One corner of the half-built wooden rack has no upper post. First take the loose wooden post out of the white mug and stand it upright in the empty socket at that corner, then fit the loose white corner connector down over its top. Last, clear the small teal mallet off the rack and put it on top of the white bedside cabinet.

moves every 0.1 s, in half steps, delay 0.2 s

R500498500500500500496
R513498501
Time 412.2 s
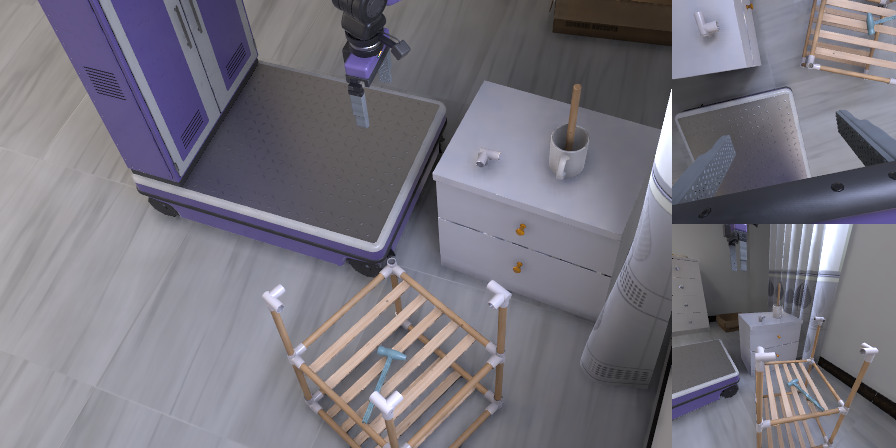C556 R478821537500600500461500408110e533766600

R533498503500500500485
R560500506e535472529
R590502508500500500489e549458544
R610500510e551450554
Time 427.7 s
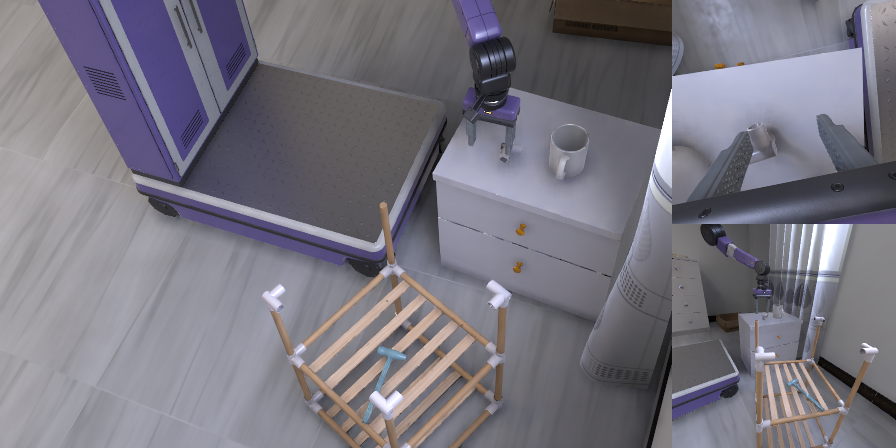C556 R536881551500600500408500539071e512774623

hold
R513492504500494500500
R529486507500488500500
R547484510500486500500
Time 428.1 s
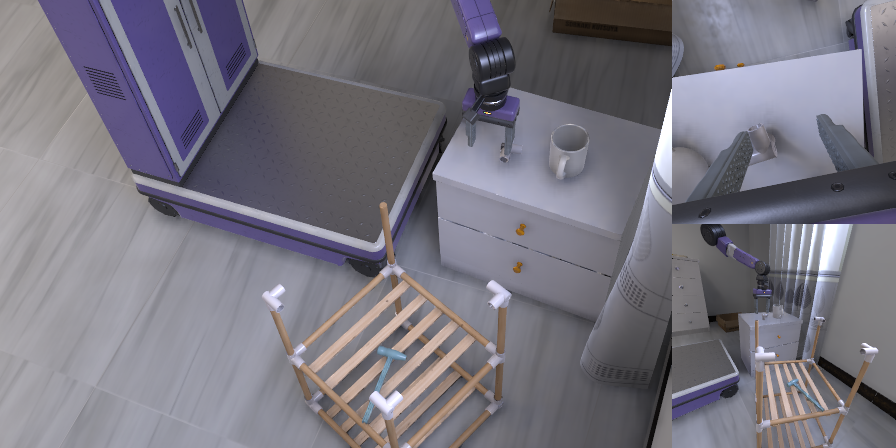C556 R536881551500600500408500538071e512774623

R556486513500486500500
R543502509500490500500
R521516503
R507512501
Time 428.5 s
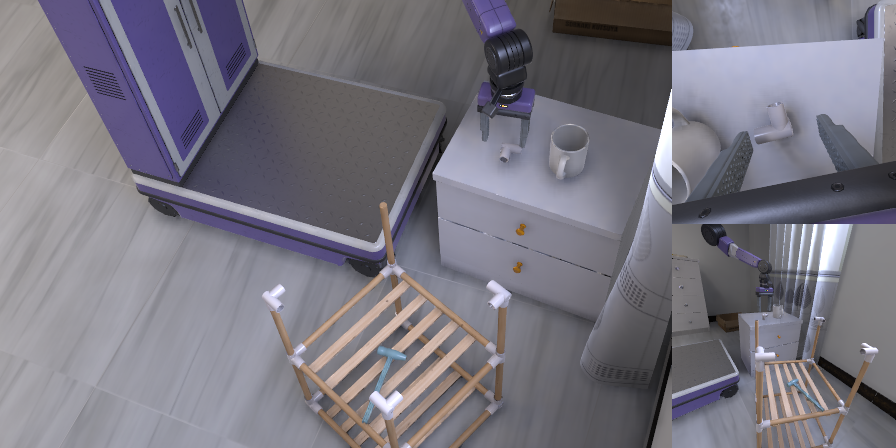C556 R547878553500600500404500528071e514773622

hold
R500498500
hold
R499500499500500500497
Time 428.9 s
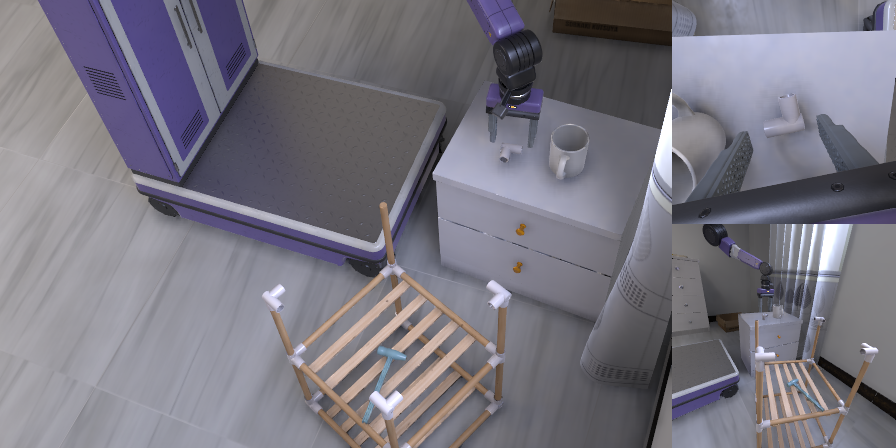C556 R548881554500600500404500528071e514774621

R500512500500500500496
R500524500
R499532499499500499497
R499536499
R500532500
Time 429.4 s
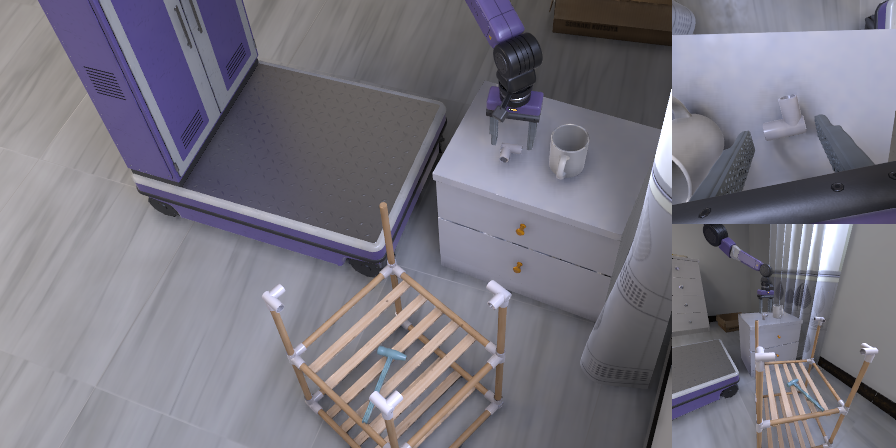C556 R548885554500600500404500528064e513775618

R500524500
R500512500
hold
R500498500500500500497
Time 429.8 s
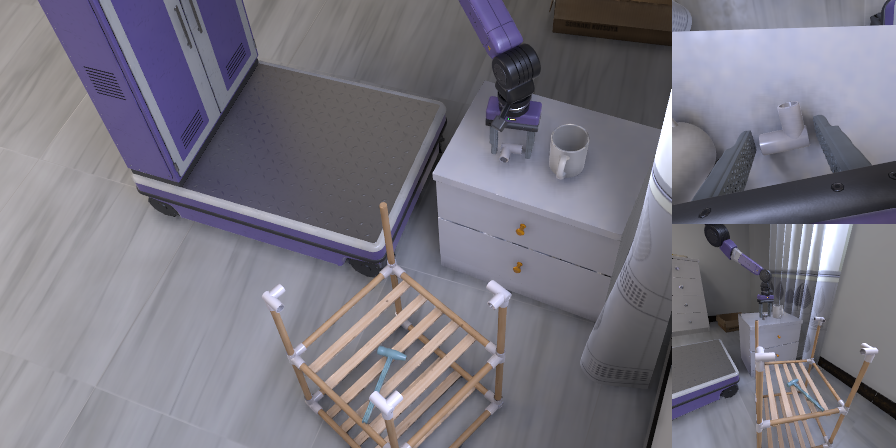C556 R548892554500600500404500527064e513775615

R500496500500500500496
hold
R500498500500500500497
hold
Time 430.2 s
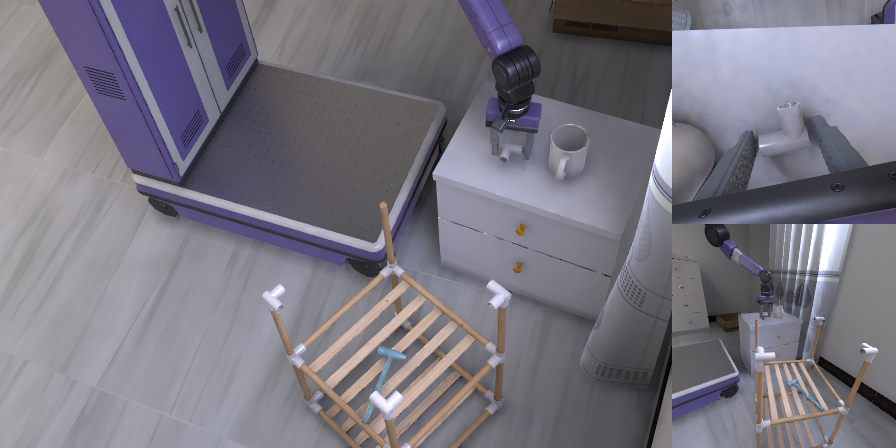C556 R548891554500600499404500527060e513775615

R500498500500500500497
hold
R500498500500500500497
hold
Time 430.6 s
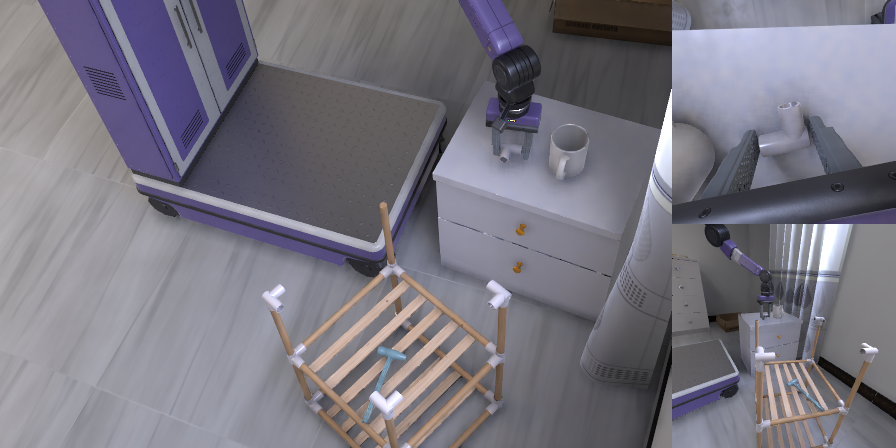C556 R549892554500600499404500527055e513775615

R499498499500500500497
hold
R500498500500500500497
hold
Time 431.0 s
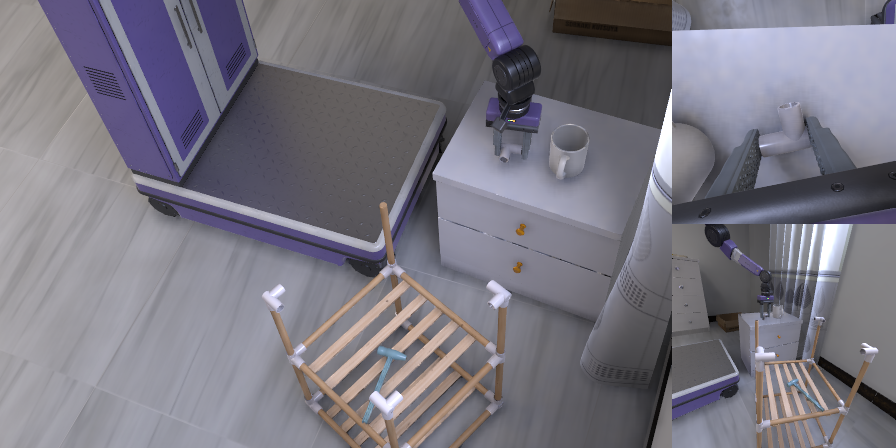C556 R548892553500600499404500528049e513775615

R500498500500500500497
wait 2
R499498501501500499496
R499498501501500499508
R499498499500500500500
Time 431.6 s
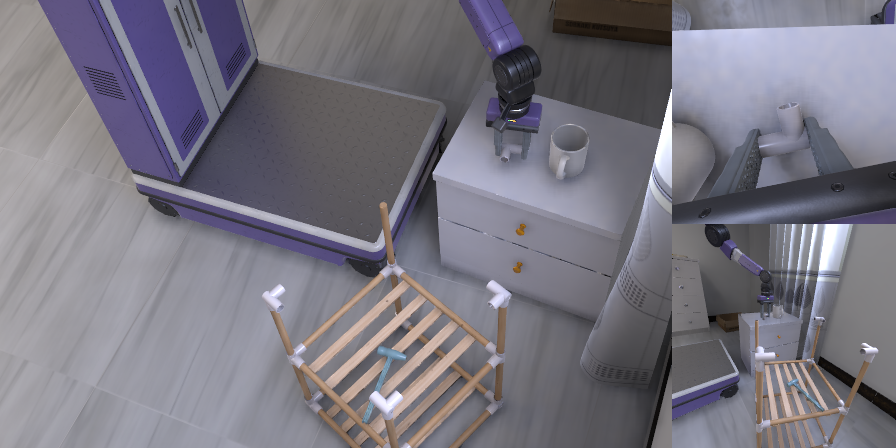C556 R549892554500600500404500527046e513775615

hold
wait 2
R500476500
R497454497e507492531
R475434486500506500500e506490535
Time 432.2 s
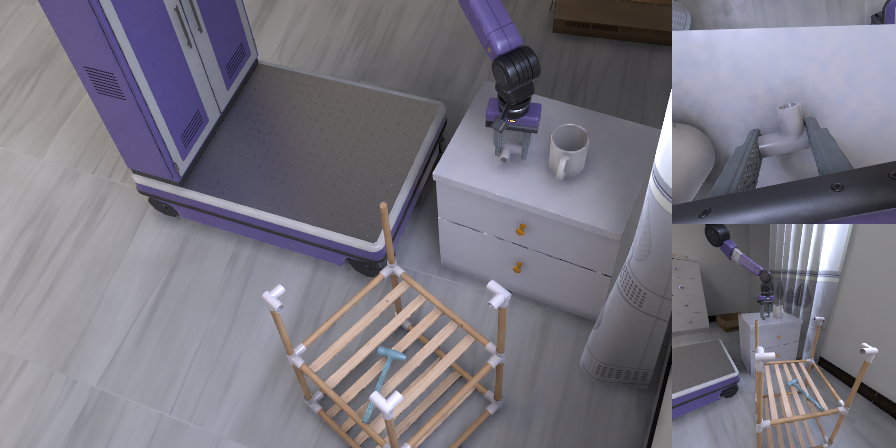C556 R548891553500600500404500528046e513775616

R450428468501514501500
R425446451501524501500
R405472438500532500500
R395488429500538500500
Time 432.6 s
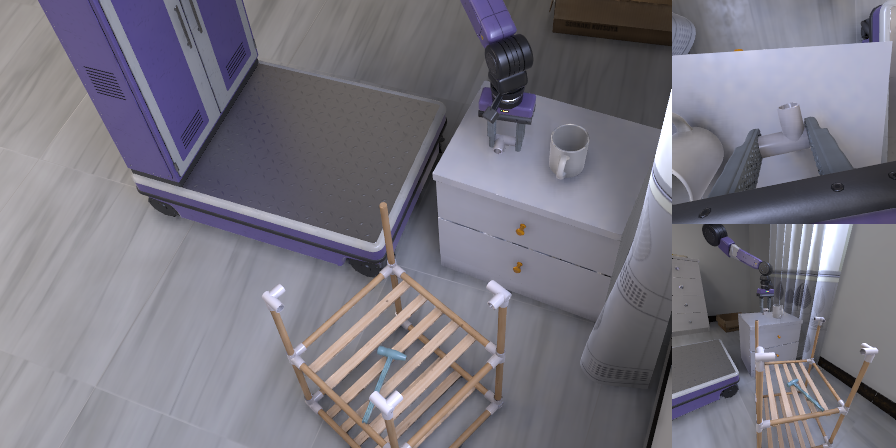C556 R541877549500600500406500535046e513774621

R395496429501540501500e488514451
R393498430500538500500e483514447
R396498433500534500500e471516446
R406498439499524501500
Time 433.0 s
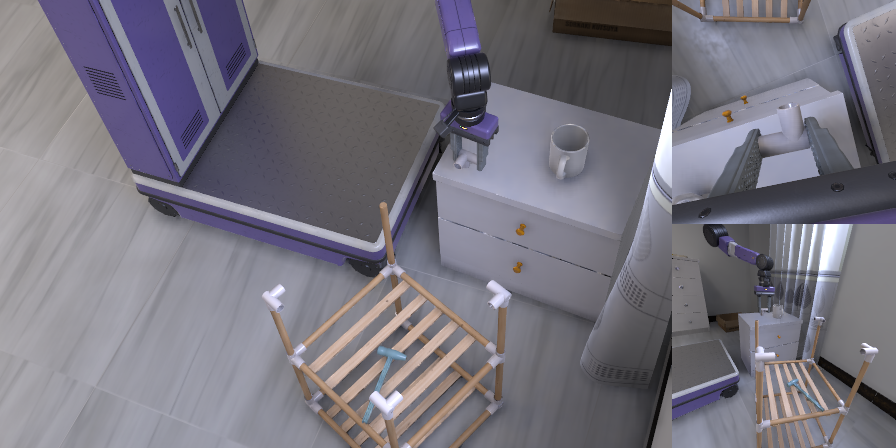C556 R518875533500600500420500560046e509777611

R421496447499514501500
R443492462499508499500
R461488475
R472484480500500500500
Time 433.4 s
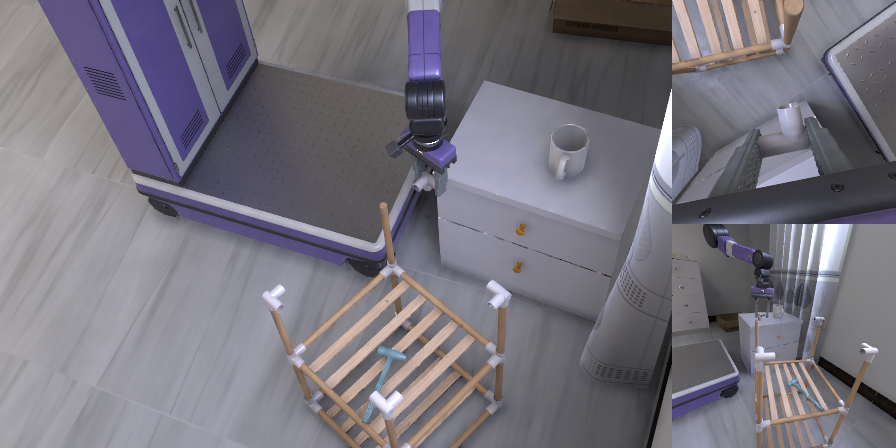C556 R499875521499600500431500572046e500781601

R475480483
R474480484e485502487
R475482483e482502487
R474488481e474504484
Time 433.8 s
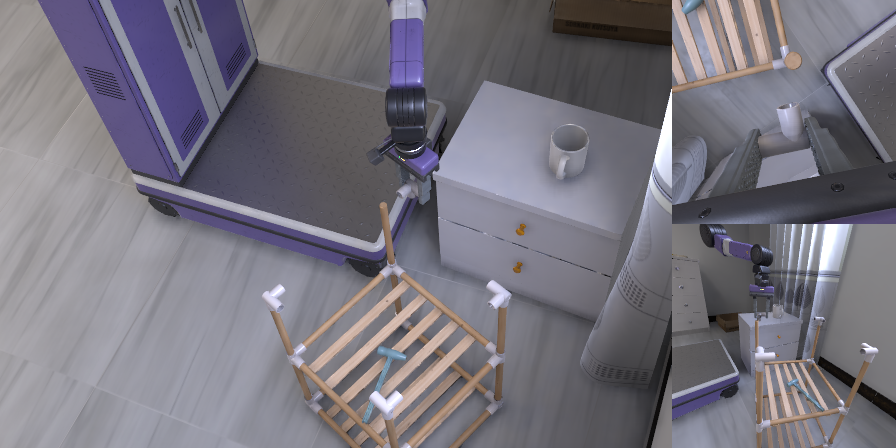C556 R492871516500600500431500573046e495781598

R469492480
R471494482
R474490484
R484480491
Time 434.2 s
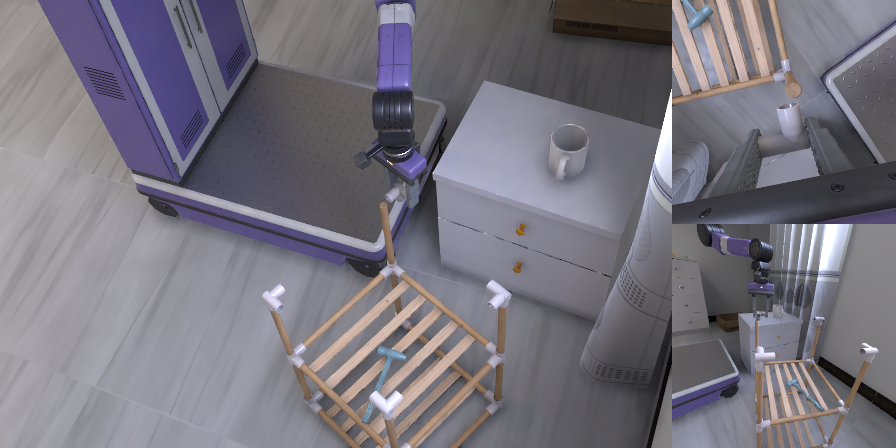C556 R486869512500600500431500573046e488782595

R494472495
R500480500
hold
R500498500
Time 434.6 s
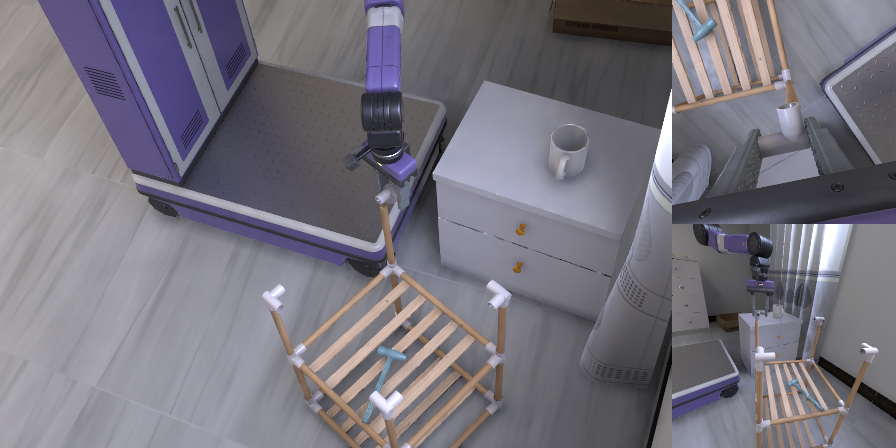C556 R483865510500600500431500573046e487783594

hold
R500498500500500500490
R500492500
R500486500499500501500
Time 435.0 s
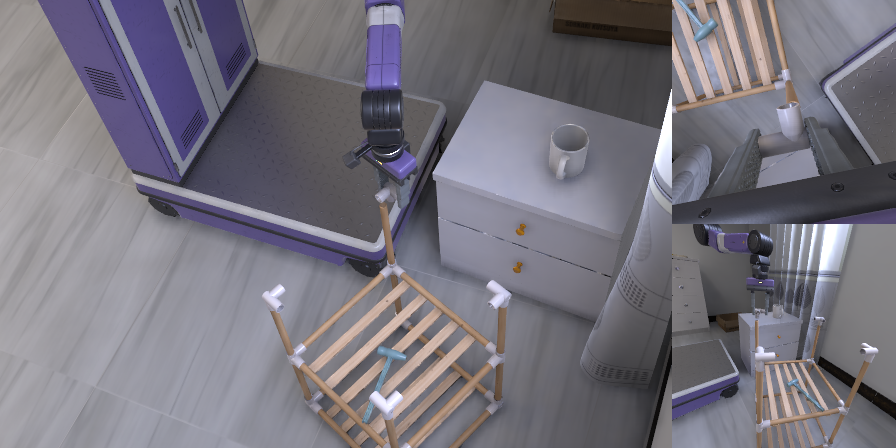C556 R483865510500600500431500573046e486783594

R499482499492500509500
R494480495484500518500
R488484492472500531500
R481488494464500540500e594476569
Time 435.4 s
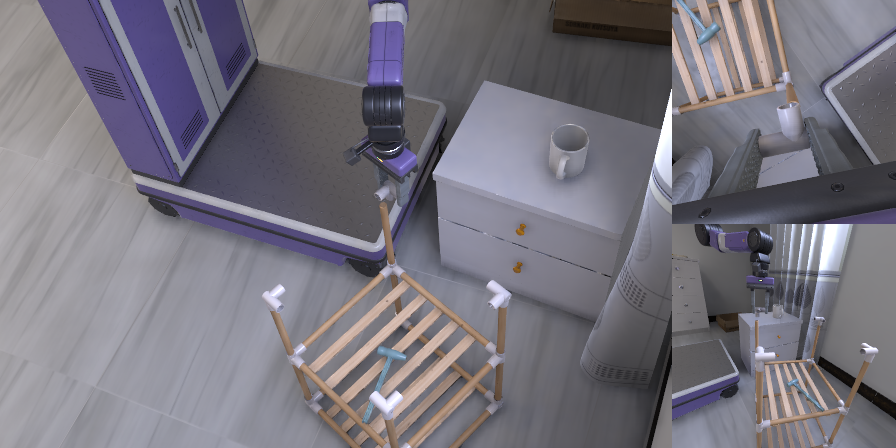C556 R483862510496600496431500573046e494782598

R487492499474500528500
hold
hold
R500498500
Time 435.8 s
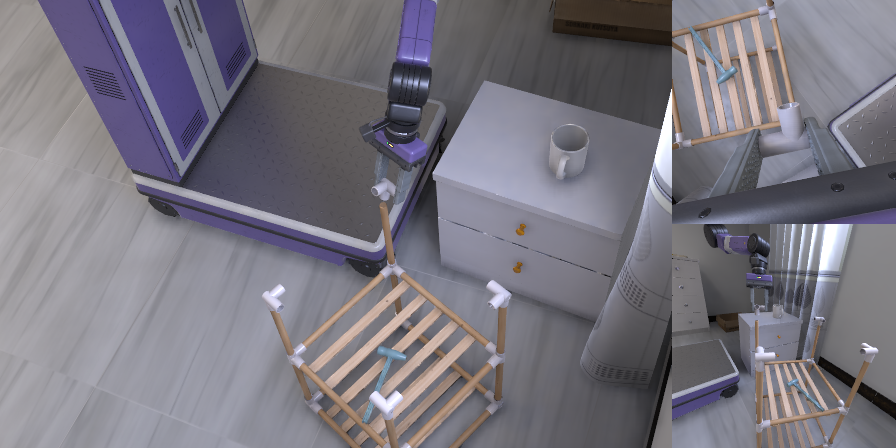C556 R480860509476594477431500573046e507778607

hold
hold
R499508501499500501500
R497518503
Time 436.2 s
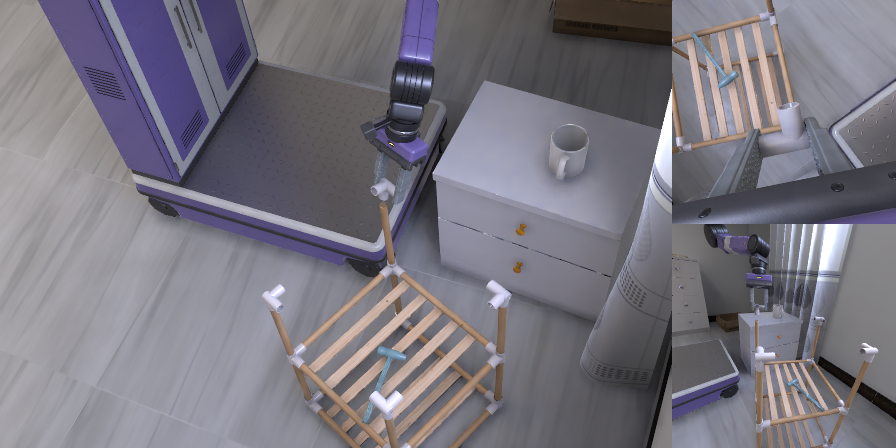C556 R480860509475594477431500573046e507778608

R499522501499500501500
R499518499
R500514500
R500508500
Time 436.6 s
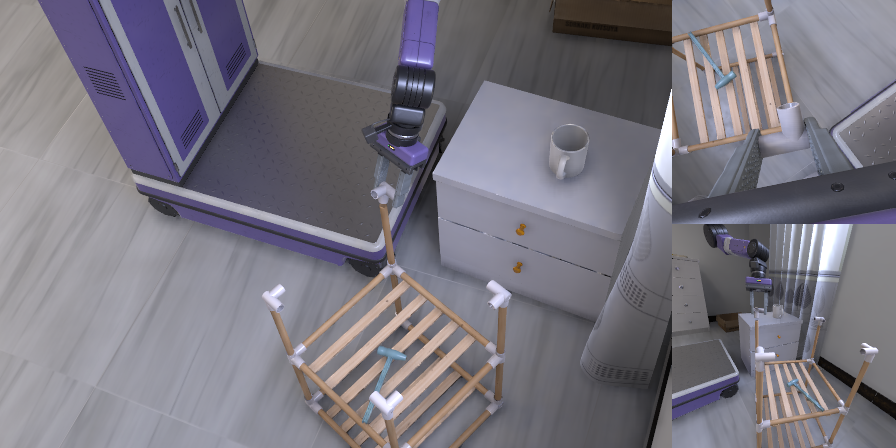C556 R480865509474594476431500573046e506779607

R499504499
R497500497
R496500496
R496500496501500499500
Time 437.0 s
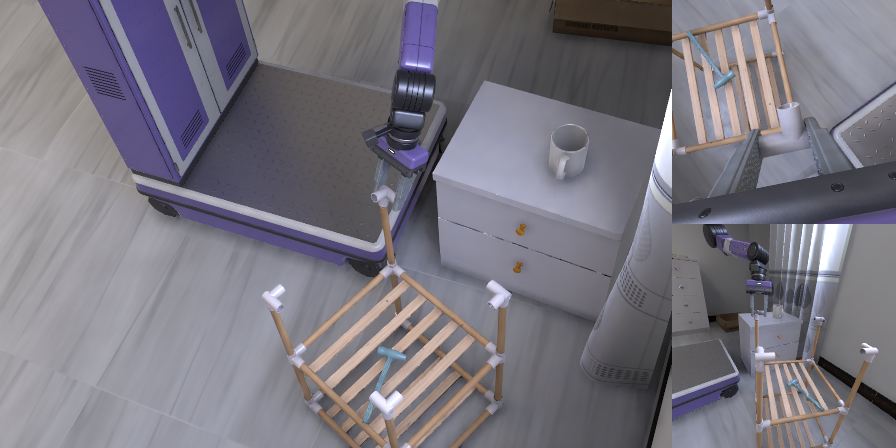C556 R479866509474594476431500573046e505779607

R496500496505500494500
R497500497509500490500
R499500499513500485500
R499500499516500482500e463510466
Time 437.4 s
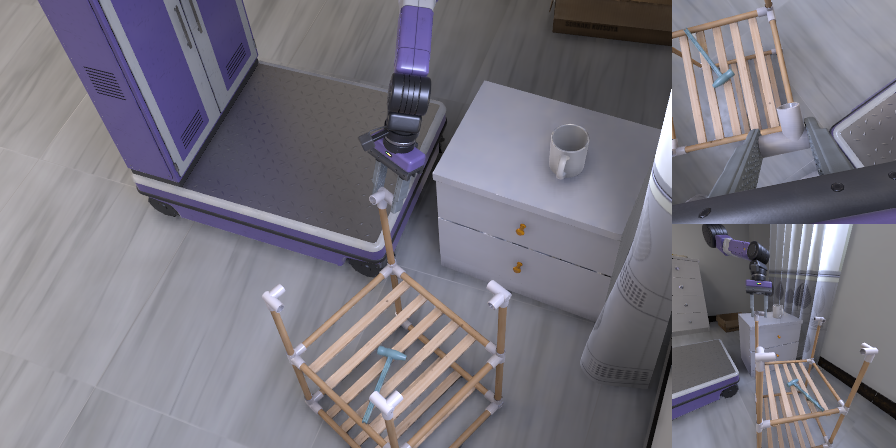C556 R479867508478595479431500573046e501780604

R497502497516500482500
R497502497515500484500
R499502499515500484500
R499504501513500485500
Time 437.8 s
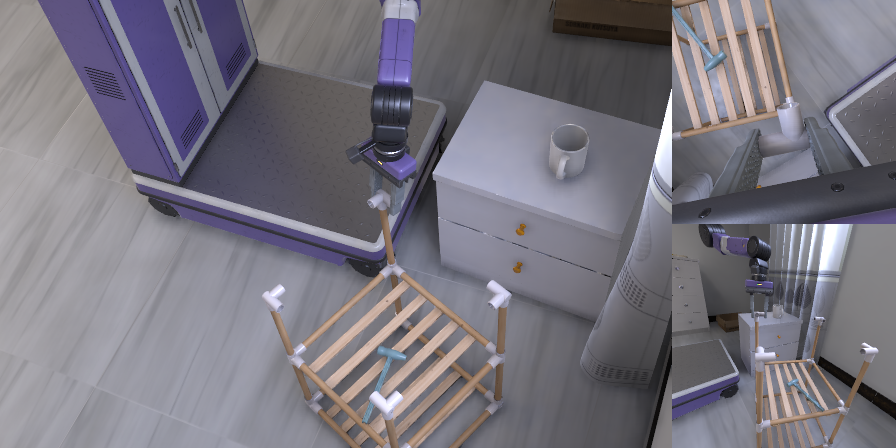C556 R478868507490599491432500573046e491782597

R499506501511500488500
R500506500507500493500
R501508501
R501510501
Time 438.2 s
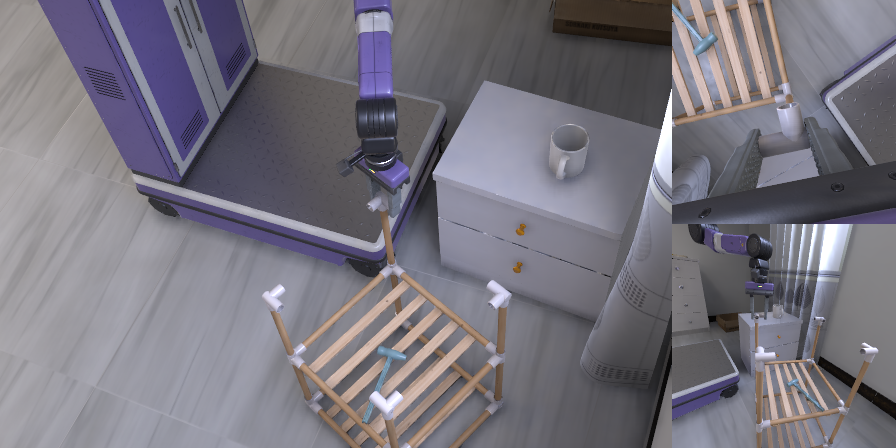C556 R478869507498600499431499573046e478783591

R500512503
R500512500
R500508500
R500504500
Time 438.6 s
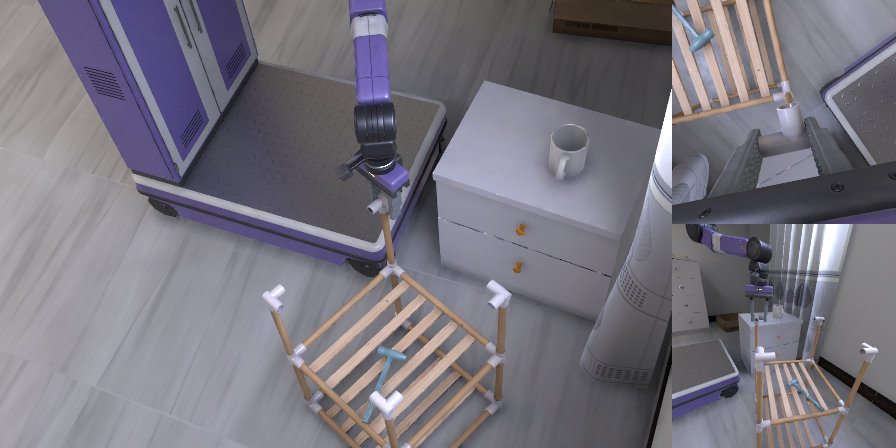C556 R478872508499600499432499573046e477783591

R500502500
hold
hold
R500500500501500499524
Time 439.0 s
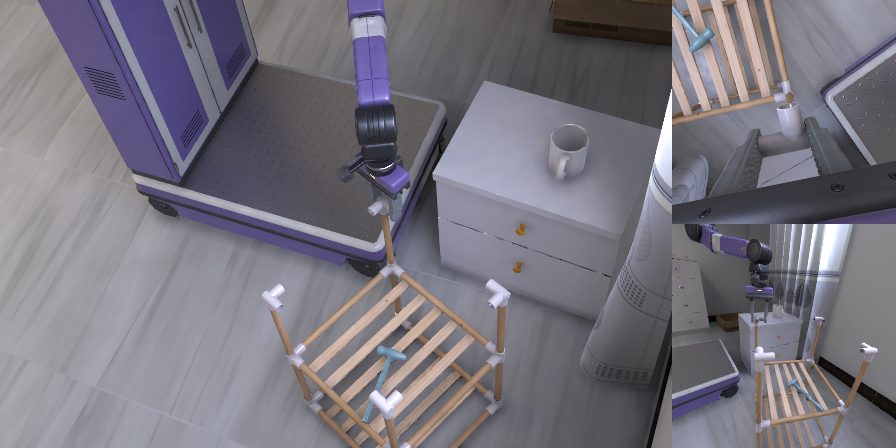C556 R478873508498600499431499573046e476783590

hold
hold
R500500500
hold
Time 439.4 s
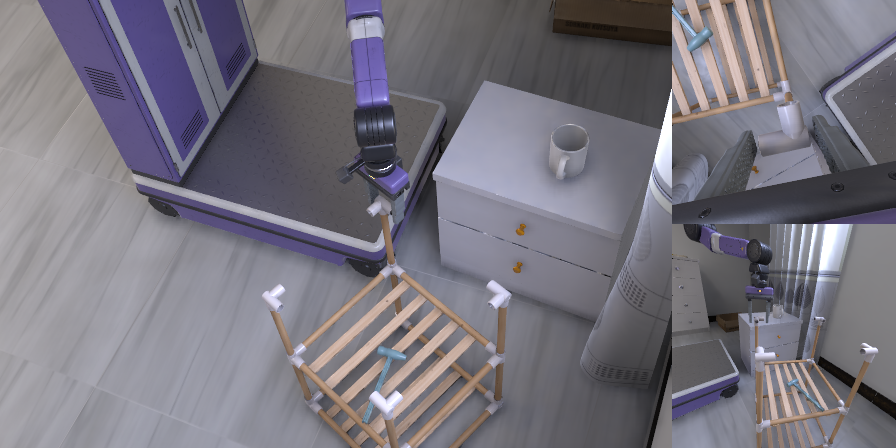C556 R478873508499600500431499573070e475783590

hold
hold
hold
hold
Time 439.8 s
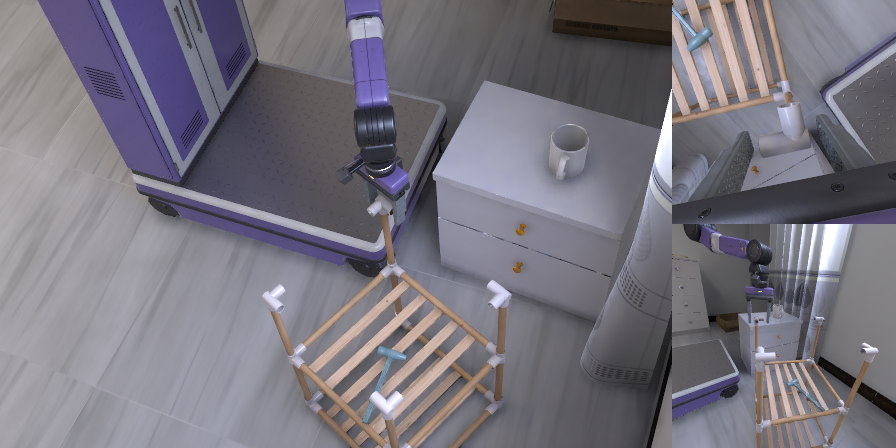C556 R478873508499600500431499573070e475783590

R500498503
hold
hold
hold
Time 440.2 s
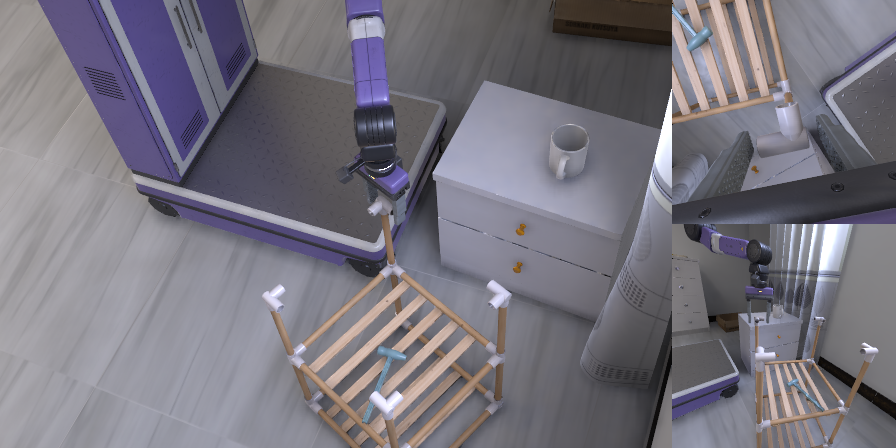C556 R478873508499600500431499573070e476783590

hold
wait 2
R500478500
R500458494
R499446469496494502500
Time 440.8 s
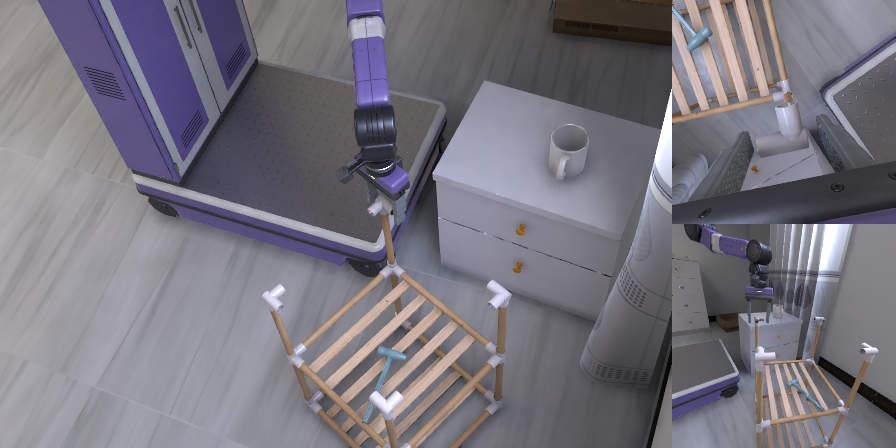C556 R478873508499600500431499573070e477783591

R494442438493488502500
R489450411493484502500
R488464392492480503493
R489472382489478506500
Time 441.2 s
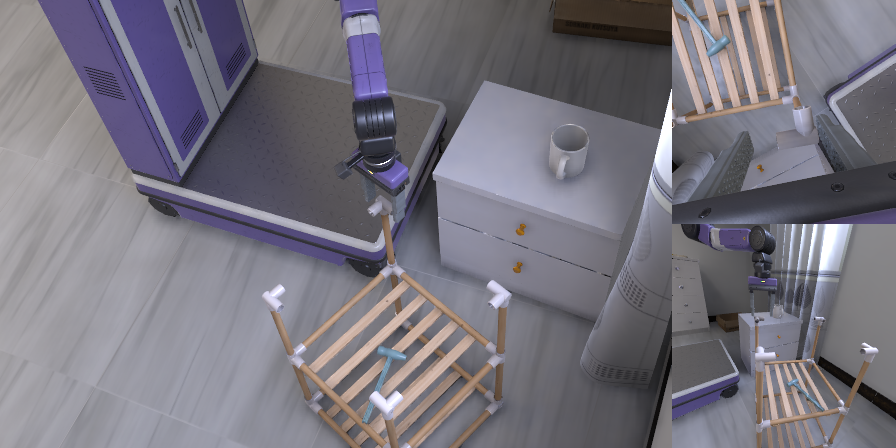C556 R477861498498600496427501569070e463780581

R490476380487476505486
R490478380487474505500
R490480380486476506495
R489480384486476506500e501442406
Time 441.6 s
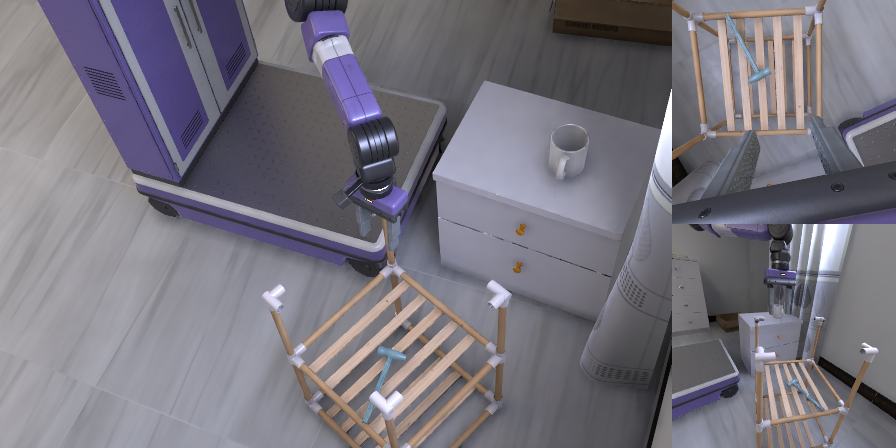C556 R475855472494599488416502555056e453770557

R489482396489478506500e510442415
R490484418489482506500e515456438
R495490446492484506500e514474464
R496494475e506488484
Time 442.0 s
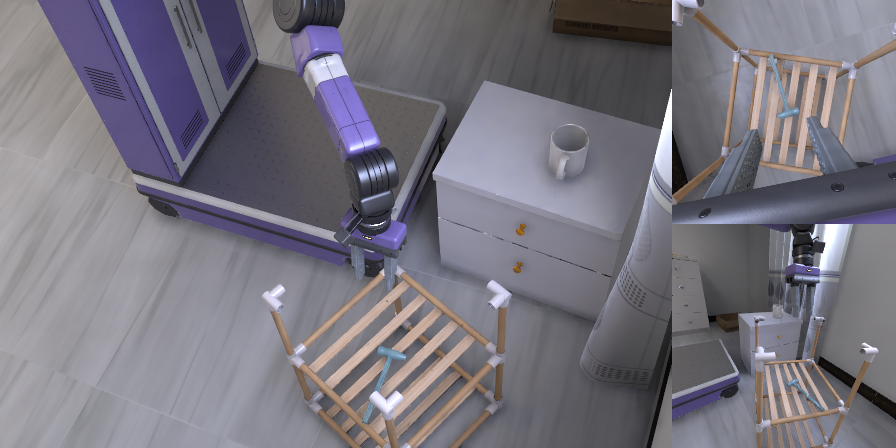C556 R473852449492597479408501539051e456758539

R498496493497498500500e500498497
hold
hold
hold
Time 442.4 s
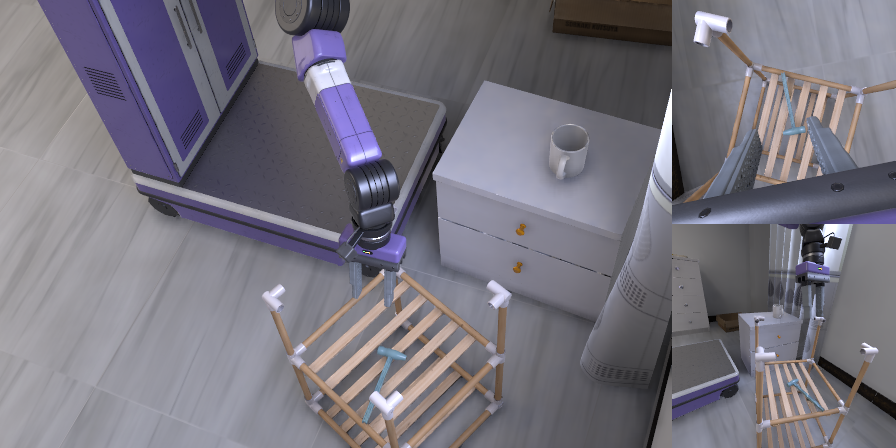C556 R472851443491597476406500534051e456756537

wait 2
R500498500e487488491
Re479478484
Re479476484
Re482476484
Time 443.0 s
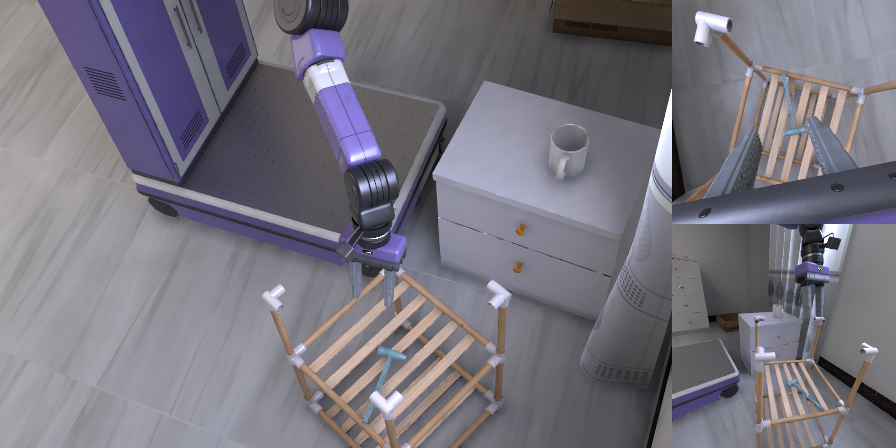C556 R472851443491597476406500534051e454754535

Re484474482
Re486474482
Re488474481
Re491472481
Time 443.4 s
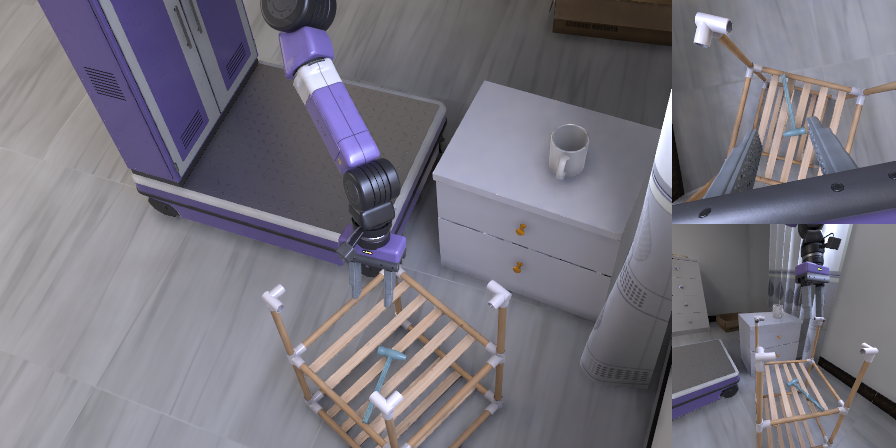C556 R472851443491596475406500534051e450748532

Re492474482
hold
hold
hold
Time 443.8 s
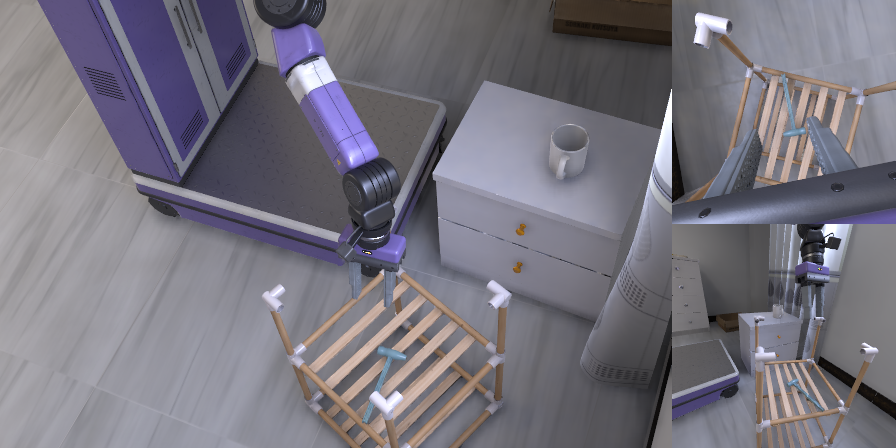C556 R472851443491597475406500534051e449744528

hold
R500500503
R500506503e500506500
R500514500e499516499
R500522500e499526499
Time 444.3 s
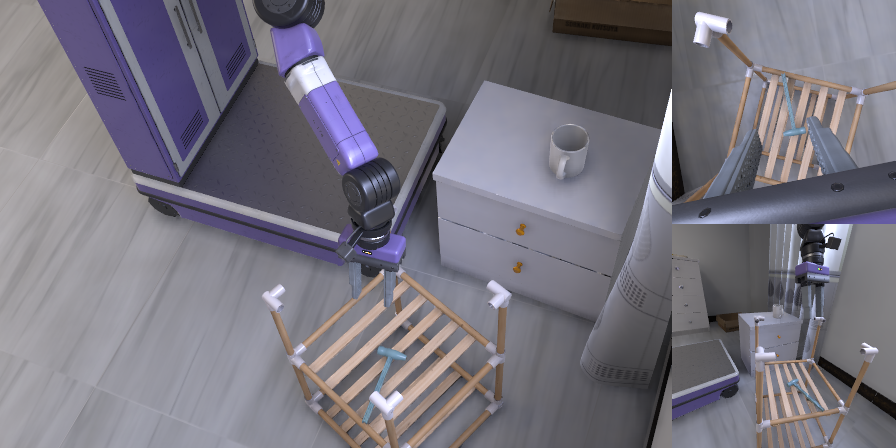C556 R472852443491597476406500534051e449744528

R500528500e500532500
R499534501e501538501
R500544503e506542500
R500548500e510544498
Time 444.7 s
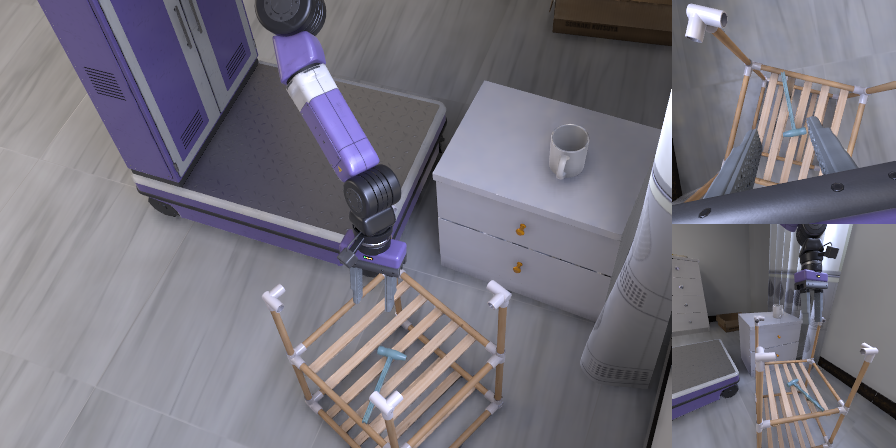C556 R472858443491597476406500534051e449751528

R500540500e503542500
R499538501e500540500
R499534501e497538500
R501534501e499540501
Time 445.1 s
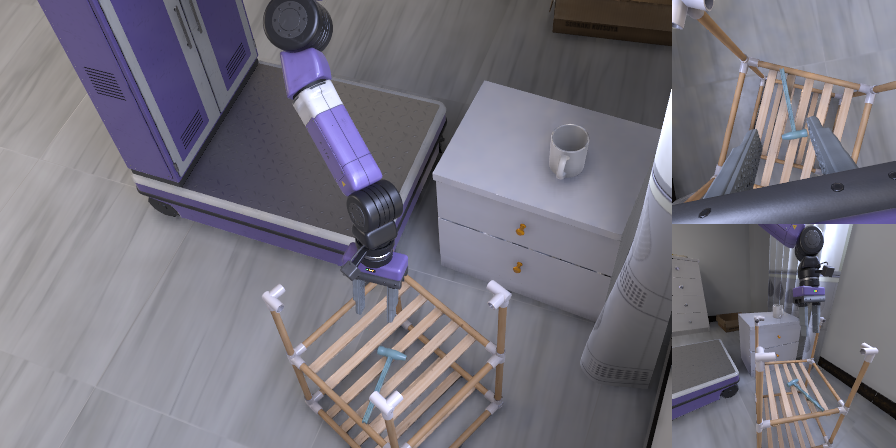C556 R472868443491597476406500534051e450761528

R500536500e500540500
R500540503e501540499
R499536501e500538500
R500534500e500538500
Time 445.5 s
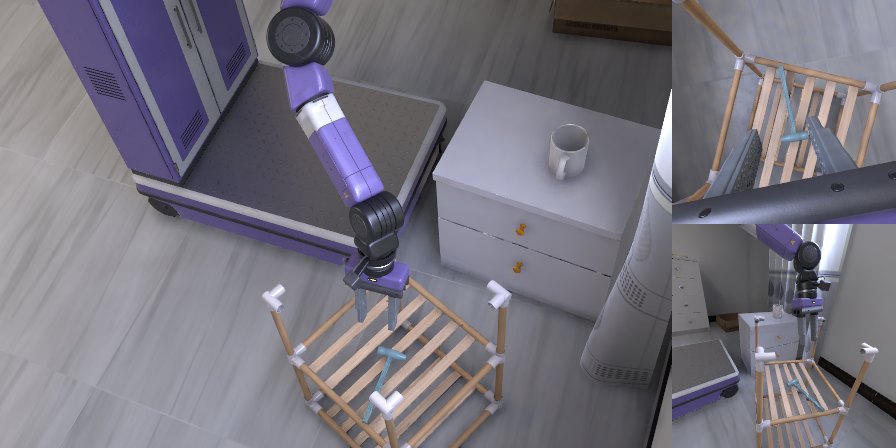C556 R472877443491597476406500534051e450769528

R500534500e499538499
R500538500e500540500
R499536501e499542501
R501534501e499540501
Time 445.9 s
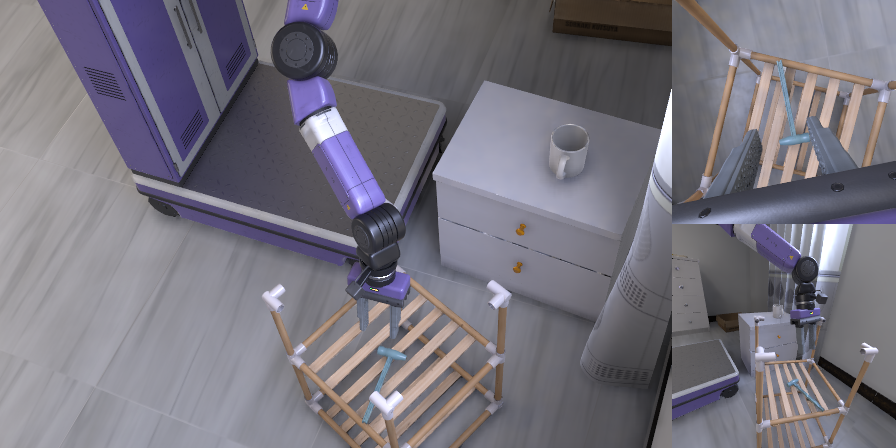C556 R472886443491597476406500534051e450778528

R500534500e499538499
R500538500e500540500
R499540501e500542500
R500540503e500542500
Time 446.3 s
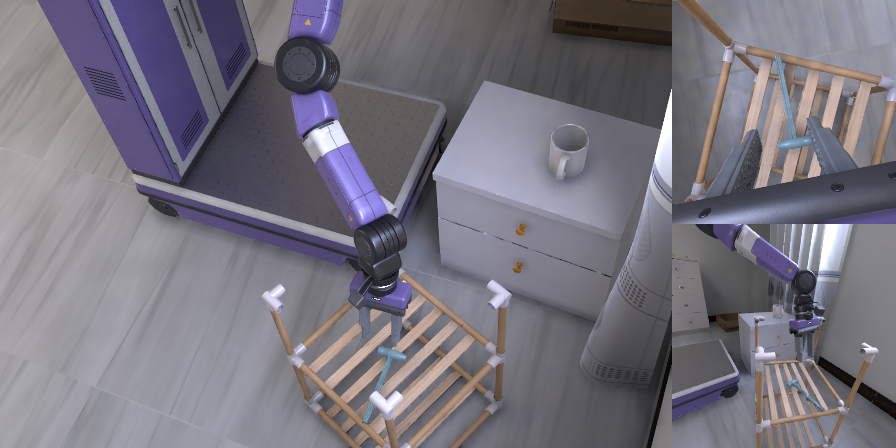C556 R472895443491597476406500534051e450787528

R500538500e500540500
R500536500e500540500
R500536500e500540500
R501538501e500540500
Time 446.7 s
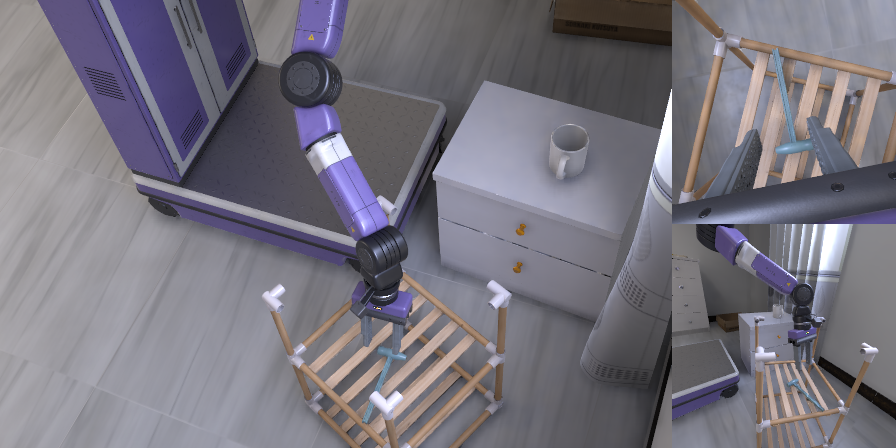C556 R472904443491597476406500534051e450796528

R501538501e500540500
R500534500e497540500
R499536501e499540501
R499534501e500538500
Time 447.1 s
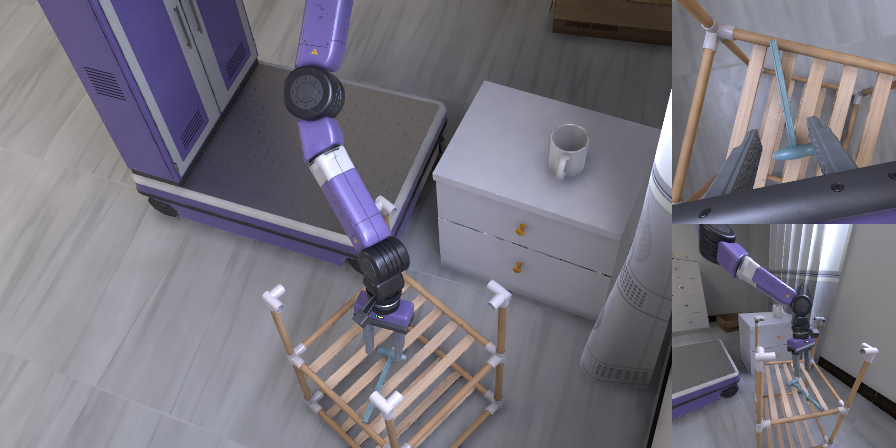C556 R472913443491597476406500534051e450805528

R500534500e500536500
R500530500e496536499
R500522500e489532501
R500512500e492522500
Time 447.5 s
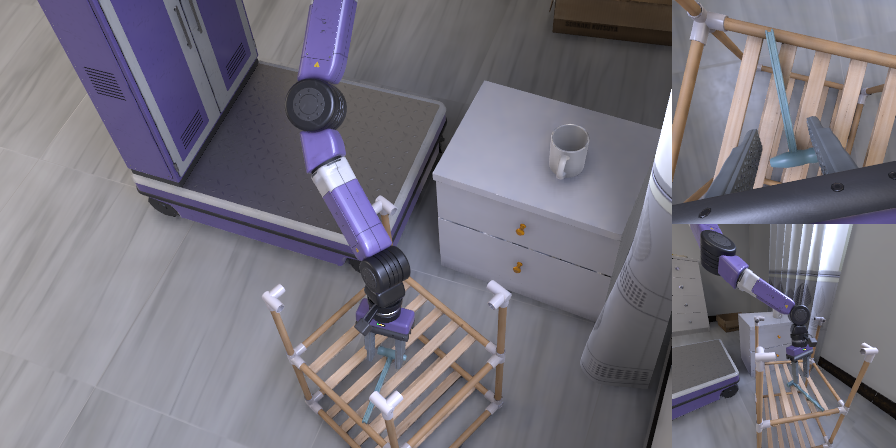C556 R472922443491597476406500534051e450814528

hold
hold
hold
hold
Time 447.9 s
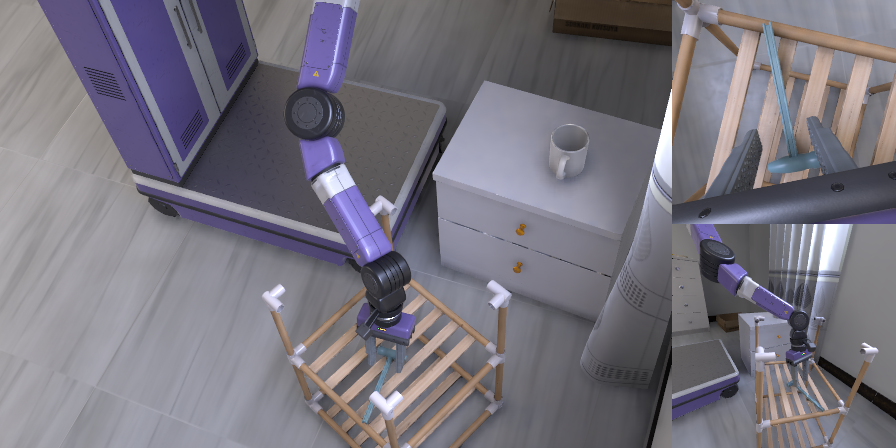C556 R472924443491597476406500534051e449816528

R497518503500502500486
R496536504500506500483
R496540504
R499532501
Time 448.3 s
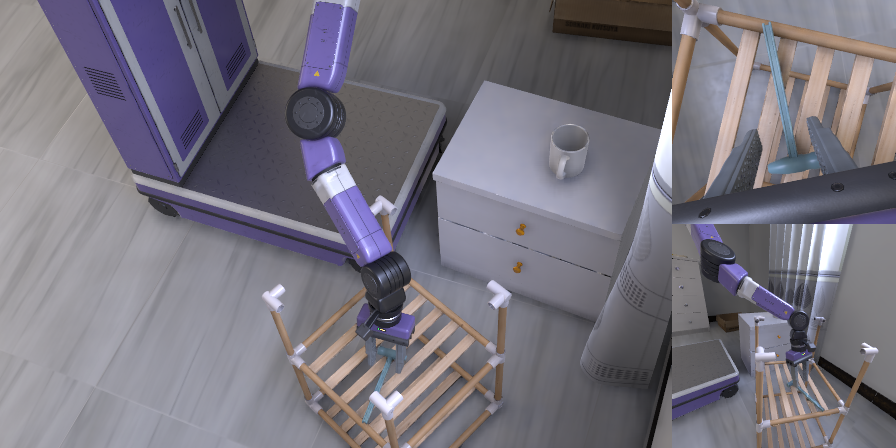C556 R472927444491597476406500535051e452818528

R499516501
hold
R500498500
R500498500500500500467
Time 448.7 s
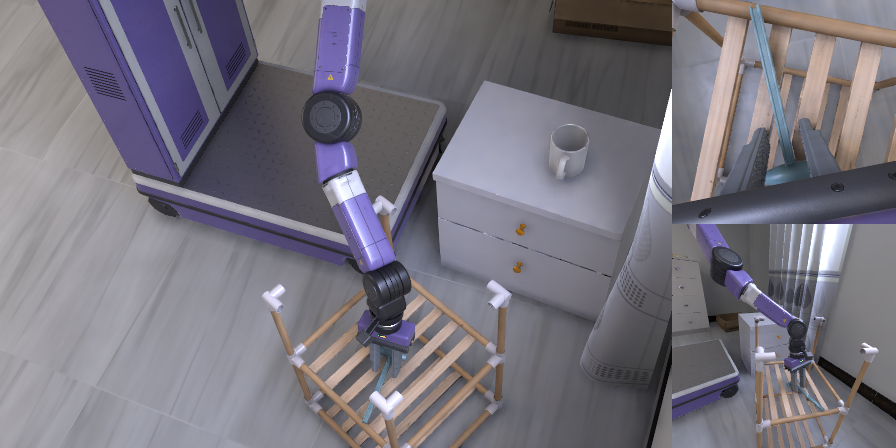C556 R471933444490597476407500537034e457820528

hold
hold
hold
hold
